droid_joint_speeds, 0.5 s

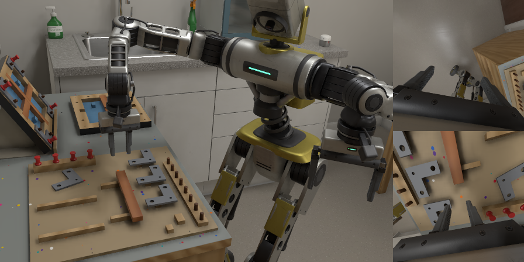R joints 106 51 -117 105 -84 74 -12, 433 -241 79, -1 -1 -100, 90 -45 0, 36. L joints 111 85 -93 120 -79 104 -119, 330 369 204, 0 0 -100, 42 -91 0, 110. Torso joints 369. Base. Camera 1069 597 671, -68 -58 -45, -67 74 6

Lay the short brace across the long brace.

[-0.16, -0.73, 0.11, -0.64, 0.17, -0.03, 0.07, 0.67, 0.00, 0.00, 0.00, 0.00, 0.00, 0.00, 0.00, 0.00, 0.001, 0.000, 0.000, 0.000]
